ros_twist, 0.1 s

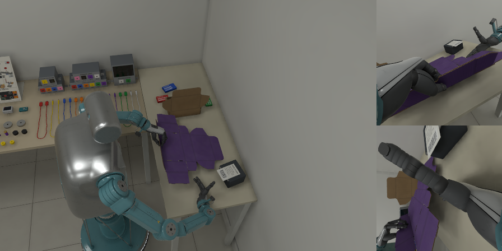R 488 -141 867, -33 92 23, 62 39 -68, 88, tips 122 2 32, 21 106 124, 4 104 125. L 388 113 938, 6 -36 -93, -98 17 -13, 0, tips 16 -40 124, 23 -51 125, 5 -53 124. Base. Camera 60 -867 2387, 28 56 -78, 92 -38 6

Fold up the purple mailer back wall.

right_twist: {linear: {x: 0.000, y: 0.000, z: 0.000}, angular: {x: 0.00, y: 0.00, z: 0.00}}
right_gripper: {position: 0.094}
right_thumb: {thumb_x: 0.000, thumb_y: 0.000, thumb_z: 0.000}
right_index: {index_x: 0.000, index_y: 0.000, index_z: 0.000}
right_middle: {middle_x: 0.005, middle_y: 0.030, middle_z: -0.008}
left_twist: {linear: {x: 0.001, y: 0.005, z: 0.000}, angular: {x: 0.00, y: 0.00, z: 0.00}}
left_gripper: {position: 0.000}
left_thumb: {thumb_x: 0.000, thumb_y: 0.000, thumb_z: 0.000}
left_index: {index_x: 0.000, index_y: 0.000, index_z: 0.000}
left_middle: {middle_x: 0.000, middle_y: 0.000, middle_z: 0.000}
cmd_vel: {linear: {x: 0.000, y: 0.000}, angular: {z: 0.00}}
